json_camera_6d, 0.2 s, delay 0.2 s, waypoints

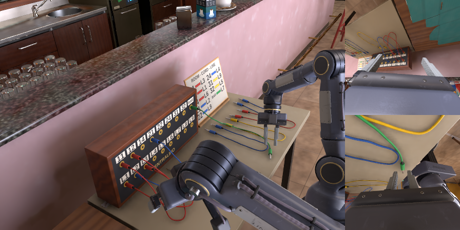R 401 113 1280, -6 100 -5, 97 5 -22, 26. L 11 178 686, -21 42 88, -89 30 -35, 110. Base. Camera 832, -8 -85 -51
{"right": {"position": [0.401, 0.113, 1.280], "rotation": [0.215, 0.064, 0.974, 0.974, 0.052, -0.218], "gripper": 0.026}, "left": {"position": [0.011, 0.178, 0.686], "rotation": [0.410, 0.856, -0.314, -0.888, 0.296, -0.352], "gripper": 0.110}, "base": [0.000, 0.000, 0.000]}

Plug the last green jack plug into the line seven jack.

{"right": {"position": [0.403, 0.132, 1.286], "rotation": [0.215, 0.064, 0.974, 0.974, 0.052, -0.219], "gripper": 0.026}, "left": {"position": [0.010, 0.178, 0.686], "rotation": [0.411, 0.856, -0.314, -0.888, 0.297, -0.351], "gripper": 0.110}, "base": [0.000, 0.000, 0.001]}
